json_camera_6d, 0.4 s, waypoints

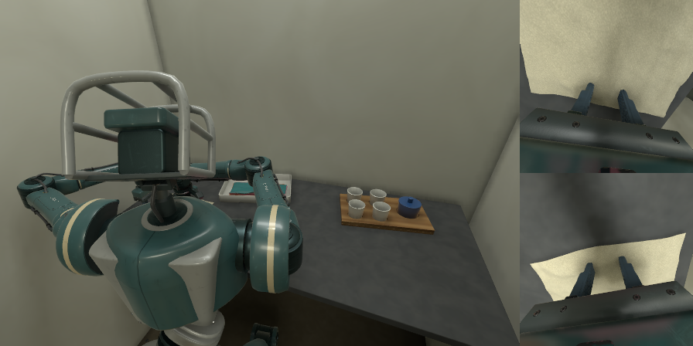R -276 178 989, 6 87 49, -36 47 -80, 44. L -451 151 1058, 6 87 49, -38 48 -79, 44. Base. Camera 635, -6 -87 -49
{"right": {"position": [-0.276, 0.178, 0.989], "rotation": [0.930, 0.129, -0.345, -0.364, 0.472, -0.803], "gripper": 0.044}, "left": {"position": [-0.451, 0.151, 1.058], "rotation": [0.924, 0.137, -0.358, -0.378, 0.475, -0.795], "gripper": 0.044}, "base": [0.000, 0.000, 0.000]}

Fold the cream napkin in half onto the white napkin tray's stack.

{"right": {"position": [-0.276, 0.180, 0.990], "rotation": [0.930, 0.128, -0.346, -0.364, 0.472, -0.803], "gripper": 0.039}, "left": {"position": [-0.451, 0.153, 1.059], "rotation": [0.923, 0.137, -0.359, -0.379, 0.475, -0.794], "gripper": 0.039}, "base": [0.000, 0.000, 0.000]}
